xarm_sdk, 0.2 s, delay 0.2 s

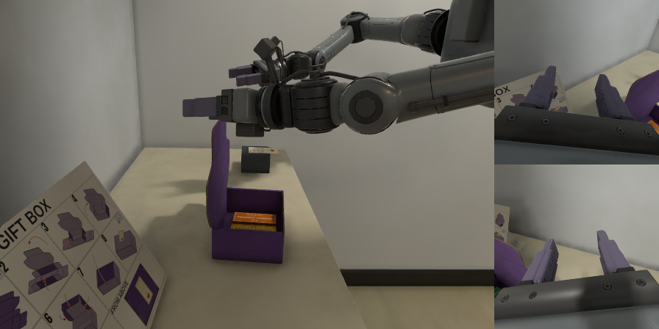R 630 -254 383, 94 31 -14, 33 -92 23, 58. L 697 257 382, 81 -56 -16, -58 -78 -23, 59. Base. Camera 655 909 510, -5 -94 -33, -100 5 3
right.set_servo_cartesian([629.7, -254.0, 383.4, 121.6, -74.4, 77.3])
right.set_gripper_position(528)
left.set_servo_cartesian([697.1, 257.3, 382.2, -124.8, -73.9, -90.9])
left.set_gripper_position(530)
base.move(0.0, 0.0, 0.0)

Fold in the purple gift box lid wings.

right.set_servo_cartesian([629.7, -249.8, 384.2, 119.0, -74.3, 81.3])
left.set_servo_cartesian([696.6, 253.7, 382.9, -119.9, -74.2, -95.7])
base.move(0.0, -0.1, 0.0)
